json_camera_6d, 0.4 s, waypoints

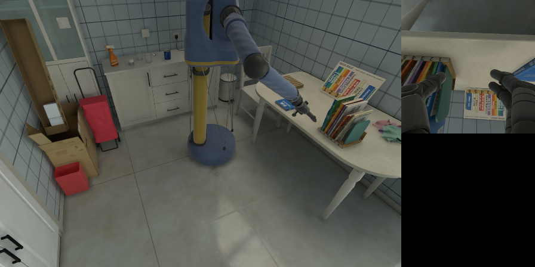R 798 -133 1579, 66 37 65, -37 -60 71, 97, tips 0 -61 177, 15 58 179, -15 59 179. Base. Camera 1754, 1 -77 -64
{"arm": {"position": [0.798, -0.133, 1.579], "rotation": [-0.652, 0.714, 0.255, -0.373, -0.595, 0.712], "gripper": 0.097, "thumb": [0.000, -0.061, 0.177], "index": [0.015, 0.058, 0.179], "middle": [-0.015, 0.059, 0.179]}, "base": [0.000, 0.000, 0.000]}

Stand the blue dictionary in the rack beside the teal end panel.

{"arm": {"position": [0.774, -0.221, 1.655], "rotation": [-0.823, 0.567, 0.026, -0.387, -0.595, 0.704], "gripper": 0.152, "thumb": [0.000, -0.095, 0.175], "index": [0.015, 0.096, 0.175], "middle": [-0.015, 0.095, 0.175]}, "base": [0.000, 0.000, 0.000]}
